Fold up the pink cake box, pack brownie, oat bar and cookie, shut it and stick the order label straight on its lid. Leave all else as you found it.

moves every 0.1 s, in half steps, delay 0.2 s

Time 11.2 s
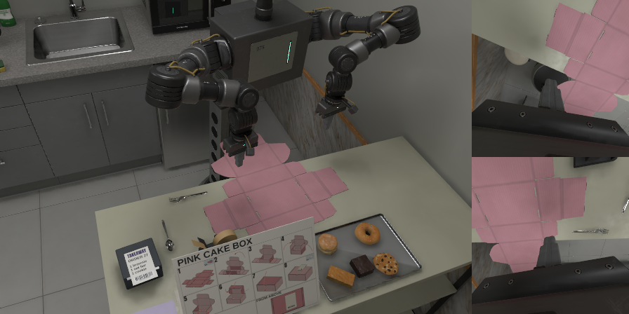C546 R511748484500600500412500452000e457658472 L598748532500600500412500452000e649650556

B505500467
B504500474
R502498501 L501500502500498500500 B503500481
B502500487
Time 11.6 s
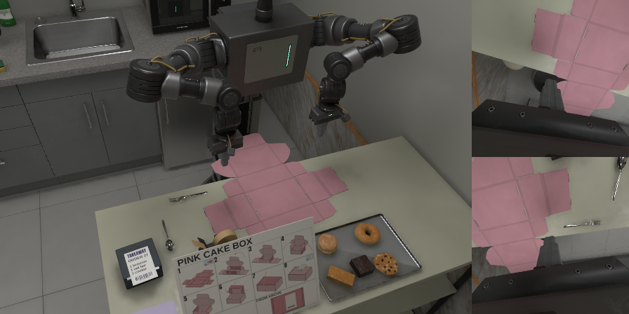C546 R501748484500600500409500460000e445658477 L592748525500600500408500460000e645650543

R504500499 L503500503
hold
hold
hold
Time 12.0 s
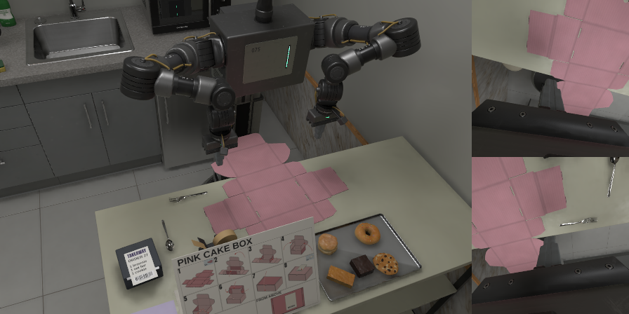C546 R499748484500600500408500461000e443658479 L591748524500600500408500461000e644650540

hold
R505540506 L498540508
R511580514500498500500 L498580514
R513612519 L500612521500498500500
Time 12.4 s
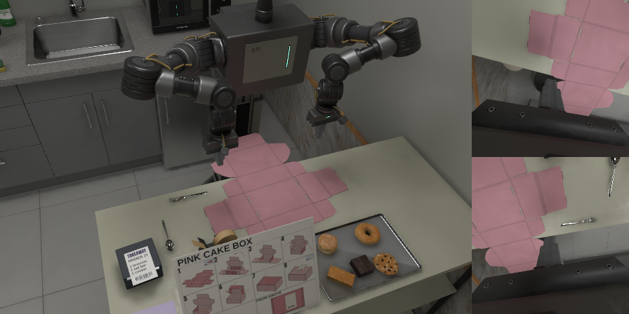C546 R500749484500600500408500461000e444659478 L591749524500600500408500460000e644651539

R514614515500498500500 L502614515
R511614512e535580475 L500614515e493596469
R507610512499498498500 L497612511e489594474
R505610510499498498500 L497610510498498499500
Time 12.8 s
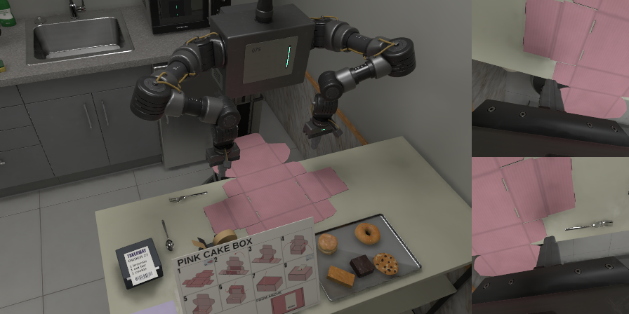C546 R502771487499600501408500460000e451674472 L591771527500600501409500459000e643669532

R503608505 L498608506
R502588501500498500500 L499588502
R500562500 L500562500
R502538501 L500538500
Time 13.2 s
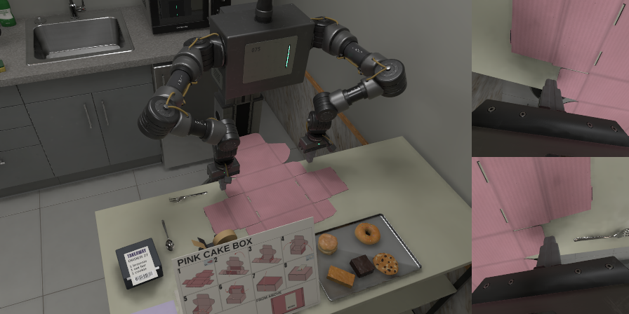C546 R503792488500600501409500459000e455689470 L591792528500600500409500459000e642687529

R499526502 L499526502
hold
R499508502 L500508500
hold
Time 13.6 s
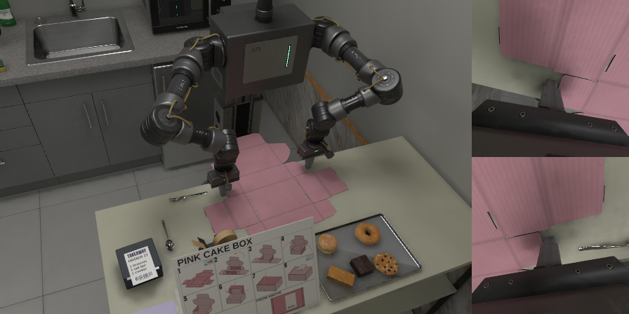C546 R503795488500600500409500458000e455693470 L591795529500600499409500459000e641692529

hold
R505506504 L492506498
R511504505 L485504493
R514504508 L481502492
R516502509 L482502490
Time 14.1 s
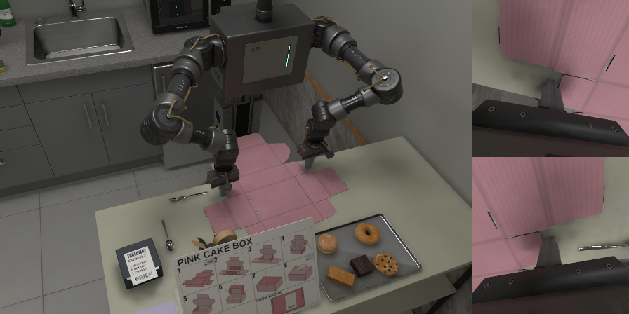C546 R503795488499600500409499458000e456693469 L591795528501600500409501459000e641692529

R513498506 L489498495
R511494505 L491494495
R511488505504500493500 L491488495496500507500
R511482505507500485500 L489482495493500515500
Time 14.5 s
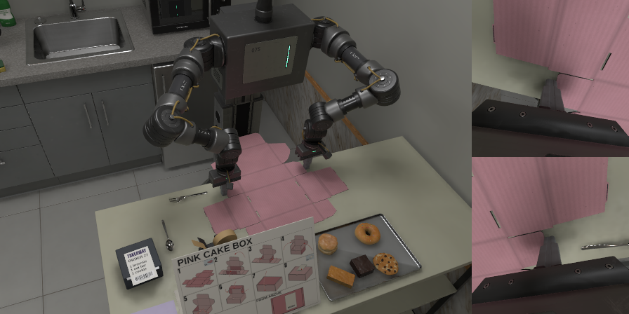C546 R504795489499600500409499458000e458693469 L589795528501600501409502459000e639692528

R513478506512500474500 L487478494488500526500
R514476508514500467500e408494527 L483476495486500533500e579498549
R519472508518500461500 L480472492482500539500e590508561
R524470511519500458500 L474470490481500542500
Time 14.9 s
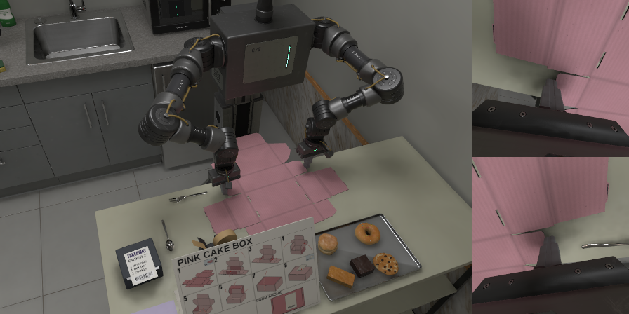C546 R505792489510599505409511459000e447692472 L589792527490599495409489459000e648691533

R531470514520500456500 L469470486480500546500
R539474516520500454500 L461474482480500546500
R546482520518498460500 L454480480484500539500
R542490519512500472500 L454488478488500526500
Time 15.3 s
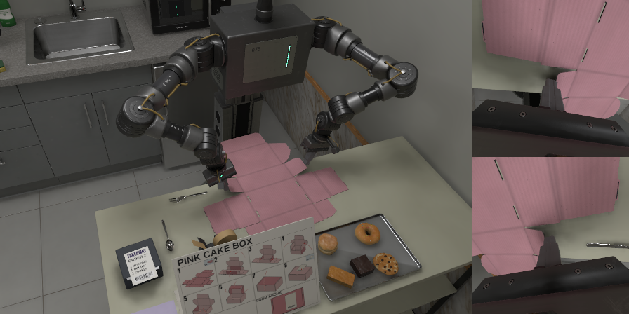C546 R509786491535592516416538462000e430693479 L585787526465592484416461462000e665696547

R542490519501500496500 L454490478499500504500
R544492521493500517500 L454494478509500484500
R552496522487500530500 L452496477513500470500
R550504521486500533500 L452504477514498467500e366446395
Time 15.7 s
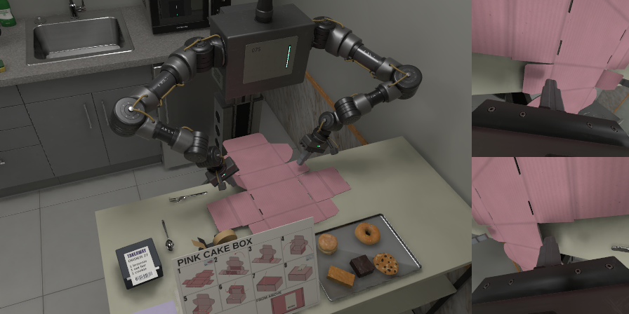C546 R516785495543588520420547464000e433695478 L577785522457588481419453464000e661698544

R547512518485500529500 L456512479513498470500
R542518519487500523500e635490467 L460520482509500476500
R534526519491500516500 L466526488507500483500
R527530514 L474530490
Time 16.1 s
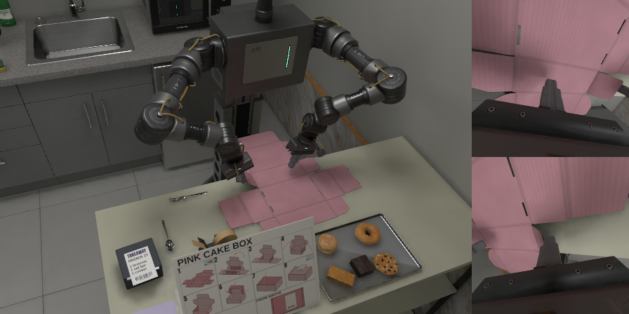C546 R526787499523597510412526460000e459693469 L568787518477597490412475460000e638691528

R518534510499500504500 L483534493501500496500
R511534503499500502500 L489534495
R506526502 L495526496
R501508502 L498508499
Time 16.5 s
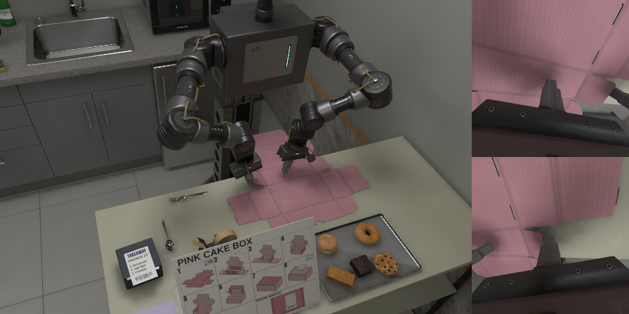C546 R530792501519598509411521460000e469696468 L564792516481598491411479459000e630695525

R499462502499502502500 L500462500501500496500
R497420497498506506500 L504420501502500494500
R494394484498508508500e511398497 L515394492504500493500e496398499
R491398466497508510500 L533398487505500491500
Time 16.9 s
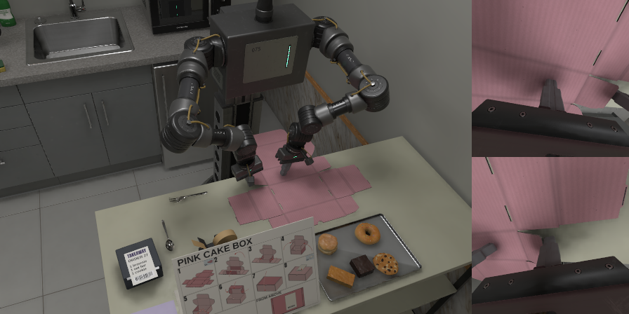C546 R530788501518598508410520461000e470692467 L564788516483598492411481460000e629690524

R486424435497508511500 L559424470505500489500
R481454409497508511500 L582454456505500491500
R478482391497508510500 L596482443505500491500
R480498385497508510500 L599498440504500493500
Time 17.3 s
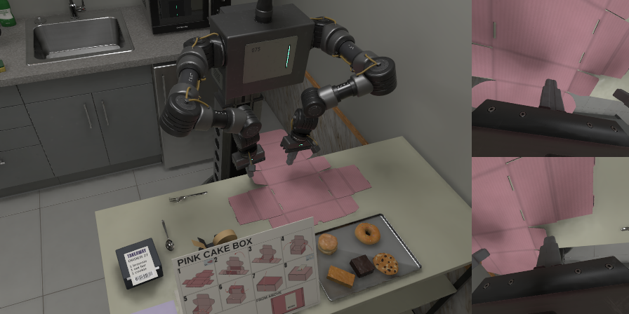C546 R528773493513599505407514465000e468677468 L571773513488599494410487459000e634675527

R480506385497508510500 L599506440505500491500
R479510387497508510500e500494500 L599510440503500490500
R483518389496506507500 L596520437503500490500
R489528390496506507500 L590528435502500492500
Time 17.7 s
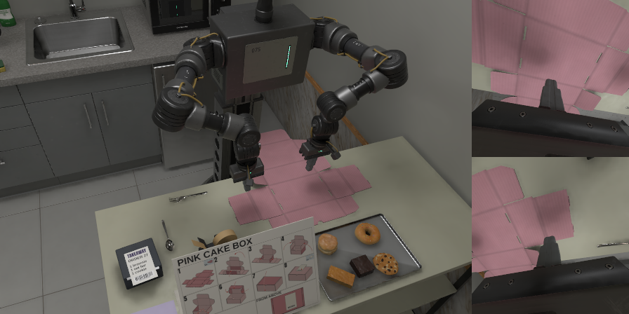C546 R524773469506600503405507470000e465676468 L592773500494600498409493459000e641674530

R494538396495506509500 L582538435504500493500e493520494
R498542408496506507500 L571540438502500492500e484522489
R500532437496504505500 L547532456e483518489
R499518468 L523516478
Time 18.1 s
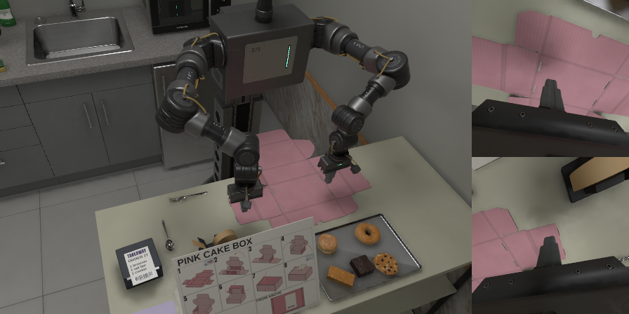C546 R522779449501600501404502474000e471679468 L608779488498600500409499459000e641677530

R501506490498502501500 L508504494
hold
R501500502
hold
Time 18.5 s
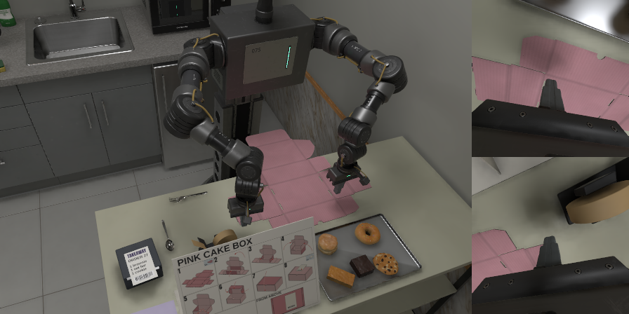C546 R522782445500600500403500475000e474681467 L611781485500600500409500459000e640679529

hold
hold
hold
R498498501 L498498501
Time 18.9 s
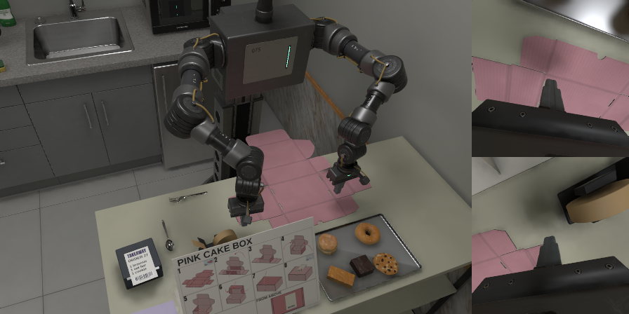C546 R522782445500600500403500475000e474681467 L611782485500600500409500459000e640679529

hold
hold
R500500500
hold
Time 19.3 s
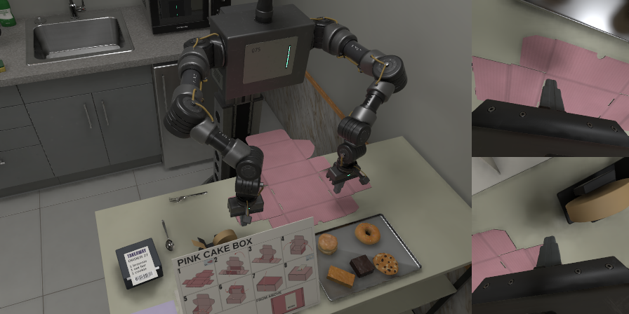C546 R522781445500600500403500475000e474681467 L610781485500600500409500459000e640679529

hold
R536504513500496500500 L493506489500502500500
R572508526500492500500 L486512477500504500500
R600512536500490500500 L480516469500506500500
R600512536500492500500 L482516470500506500500
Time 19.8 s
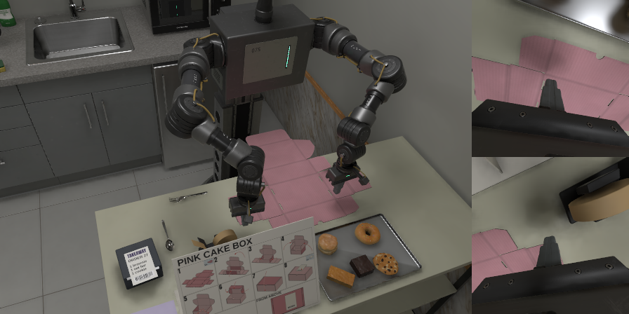C546 R530782448500600500404500472000e479682467 L609783482500600500408500460000e637680528

R599512538500492500500 L481520471500506500500
R595514537500490500500e588512512 L483522474500506500500
R586528532500492500500e587522516 L487530481
R572544526500494500500e576532519 L491534489
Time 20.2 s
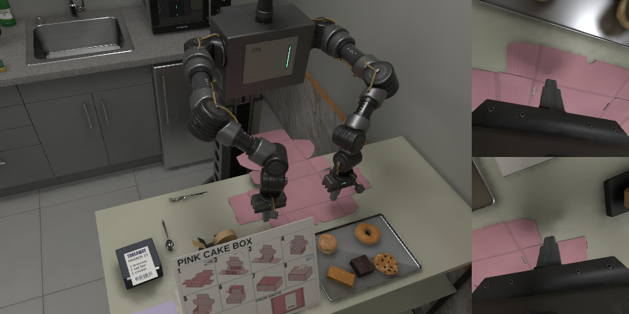C546 R548785455500600500406500467000e495685469 L605786477500600500407500464000e631684525

R543550517500496500500 L499538496
R519540508 L499534498
R502528501 L500526500
R494518498 L494518500
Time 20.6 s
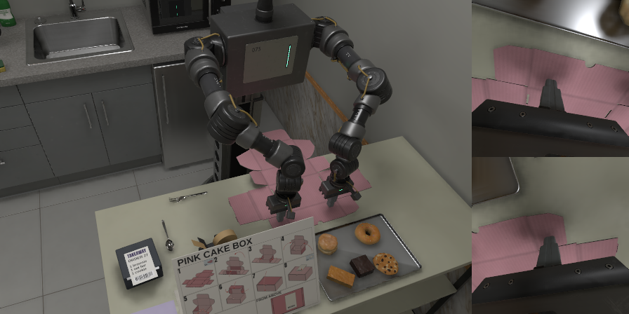C546 R556793458500600500407500464000e506691471 L605793476500600500407500464000e627689523

R480510492 L481510494
R462504487 L464504487
R448504480 L449504481
R444504479 L444504477
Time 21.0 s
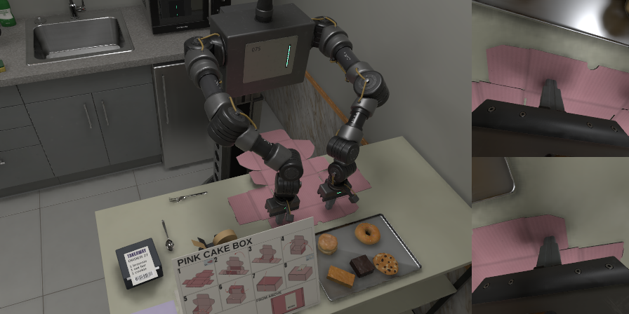C546 R552795456500600500407500464000e503692471 L601795475500600500407500464000e624691522

R442504478 L442504476e450524487
R448504480 L448504480e453522490
R464504487 L466504488e469516493
R483502493 Le488506498
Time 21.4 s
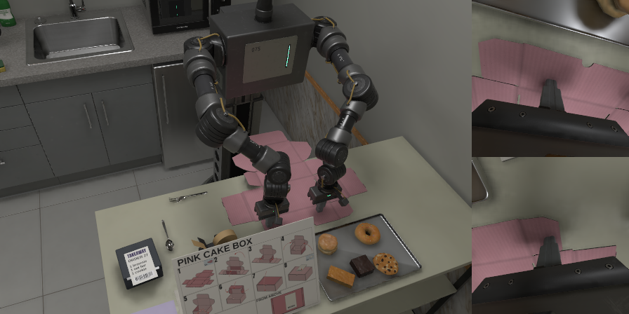C546 R542795453500600500407500464000e495691469 L591795471500600500407500464000e615694520

R495494496
R497482497
R485466493
R469458491
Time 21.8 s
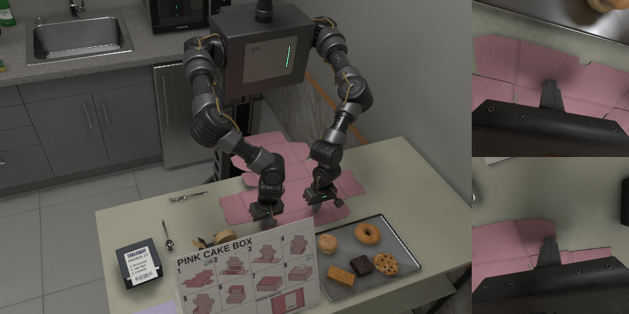C546 R541793452500600500407500464000e492690468 L590795471500600500407500464000e613695520

R452468486
R446484484
R456498487
R474500490
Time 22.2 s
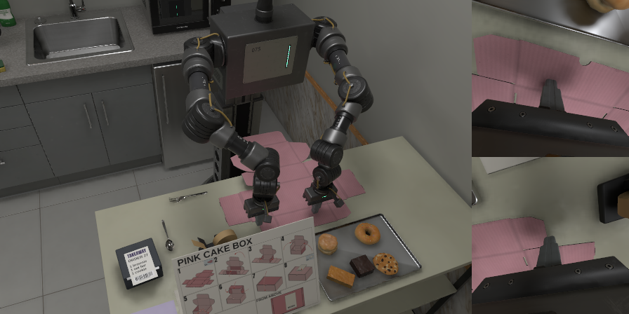C546 R533788450500600500407500464000e484685467 L590795471500600500407500464000e613695520

R489500497
R496500499
hold
hold
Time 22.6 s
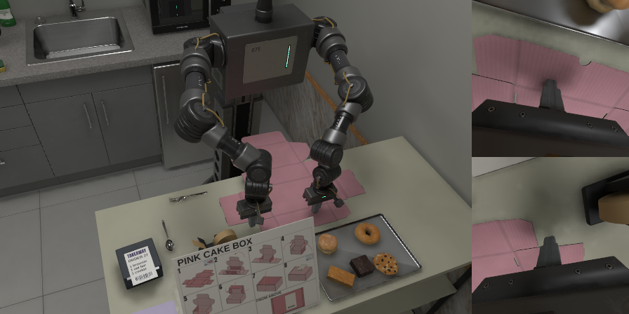C546 R530788449500600500407500464000e481685467 L590795471500600500407500464000e613695520

hold
hold
R501502498
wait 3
R517512505500504500500 L504492499
R532524512500508500500 L510484501500502500500
R530534511500508500500 L527484502500506500500
R515534505 L541492502500508500500
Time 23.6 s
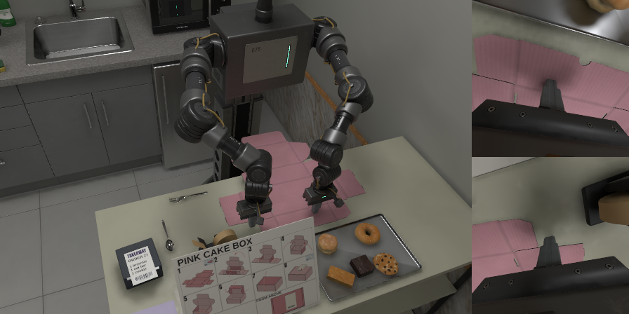C546 R531789449500600500406500465000e484687467 L590794471500600500407500464000e614694520

R504528501e510514503 L535504500500506500500
R500520500 L516512501
R506510502 L500518500
R511504505 L500518500
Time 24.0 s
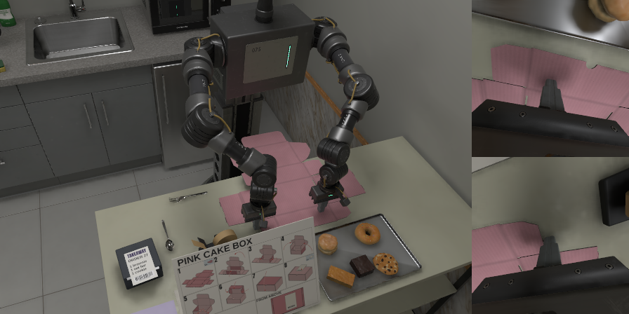C546 R534795450500600500405500468000e487691467 L596793471500600500405500468000e618693521

R515504507 L500514500
R517502505
R512500502
R510494501501500498500
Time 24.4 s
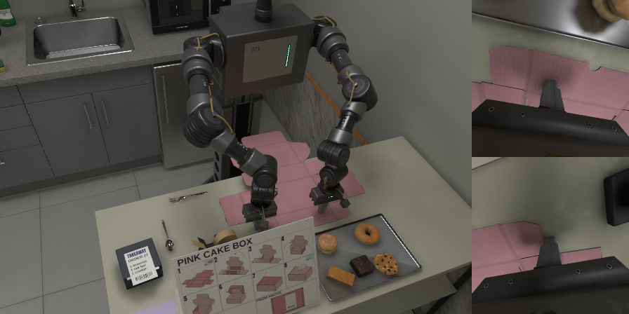C546 R535795451500600500405500468000e489691468 L596795471500600500405500468000e617694521

R510488501502500492500
R512484502504500487500
R511480503509500478500
R513478504512500468500
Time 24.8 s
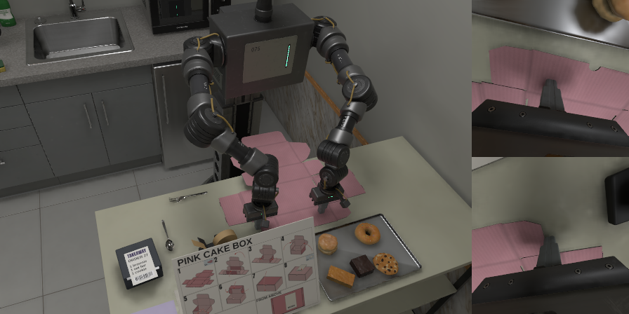C546 R536794451501600500405501469000e486690467 L596795471500600500405500468000e617694521

R518474503514500460500
R524472505515498457500
R531470507516498455500
R538472511514498454500
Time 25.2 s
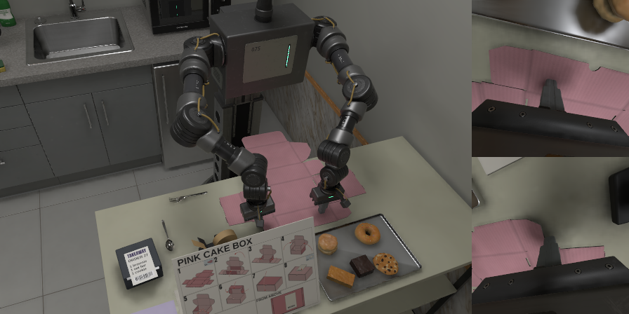C546 R537790452520598507407521470000e472691467 L596795471500600500405500468000e617694521

R546480514511500462500
R552490516510500474500
R557500519503500497500
R558500515495500517500
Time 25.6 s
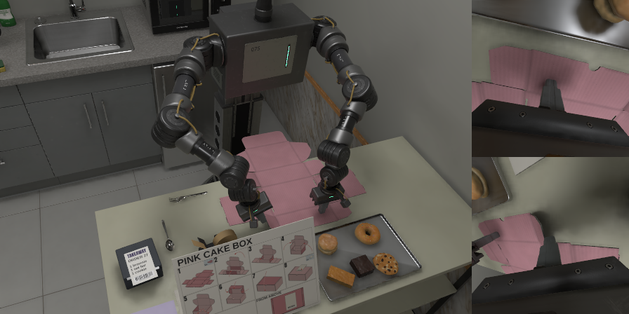C546 R544785454546588515417548472000e463695468 L596795471501600500405501468000e617694521

R554498516489500530500 L496512499
R551502517488500534500e617468493 L496512499500502500500
R548512514491500531500e611478504
R542522513493500525500e603490506
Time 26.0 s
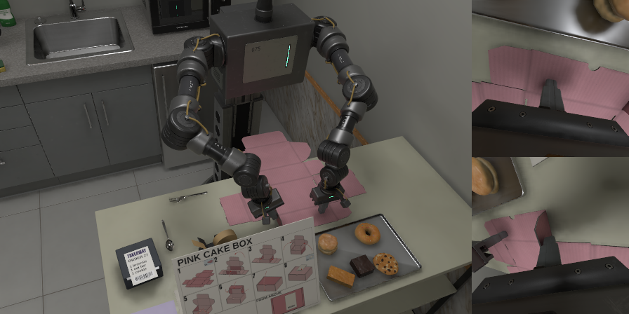C546 R554785457533594511411534471000e478692467 L596795471500600500405500468000e617694521

R535530508495500517500
R527532508497500510500
R518534503 L496508499
R512536502499500502500 L496502499
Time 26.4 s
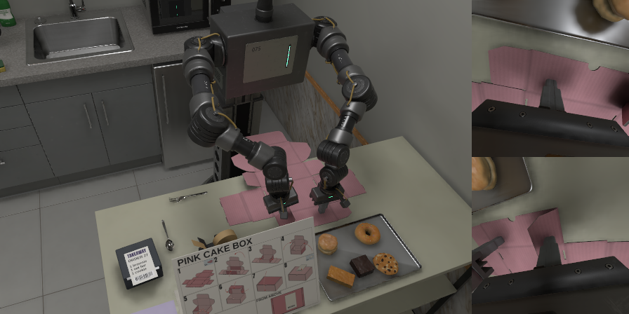C546 R560789459521598507407522469000e494692468 L596795471501600500405501469000e616694521

R506528500 L496492499
R504512501 L502478501
R502486501499500504500 L523450507
R504460501497500510500 L544428513
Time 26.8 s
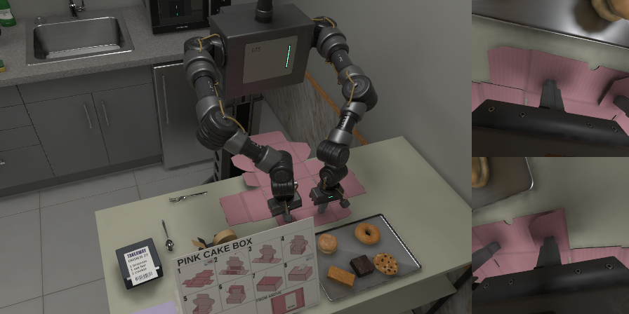C546 R562793460520598506407521469000e497694469 L596793471500600500405500469000e617693521

R506438502497500511500 L570430523
R507434504496500513500 L588450533
R505452504495500517500 L602472537
R504478501494500519500 L600490534
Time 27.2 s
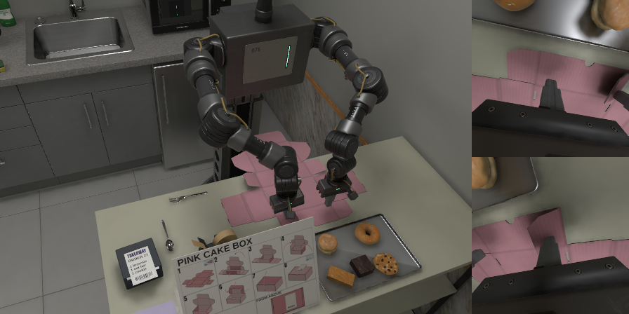C546 R563786460514599505406515469000e501687470 L605782474500600500405500469000e630683524

R502514501494500519500 L584522527
R498538499495500515500 L561546518
R498540499 L534548512
R497526497497500503500 L517530505
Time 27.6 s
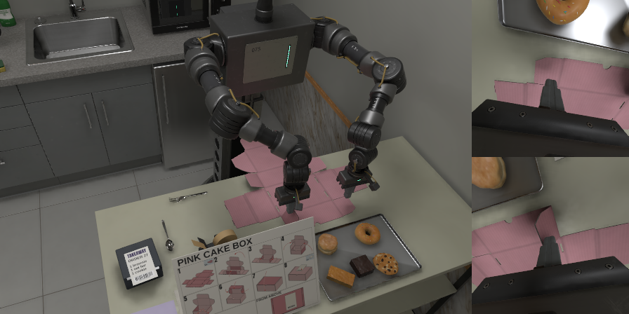C546 R564784460502600501405502469000e510686473 L623784480500600500405500469000e642683530

L506510502
R498504501
hold
hold
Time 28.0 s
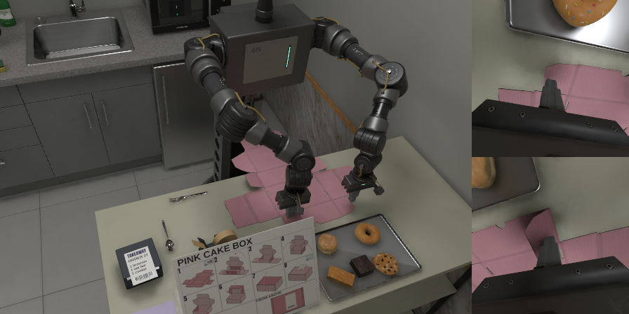C546 R563788460501600500405500469000e511688473 L625787481500600500405500469000e643686530

L500502500
hold
hold
hold
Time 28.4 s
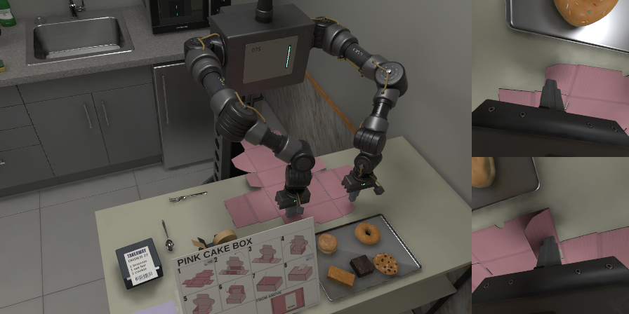C546 R563788460501600500405500469000e511688473 L626788481500600500405500469000e643686530

L500502500
hold
hold
hold
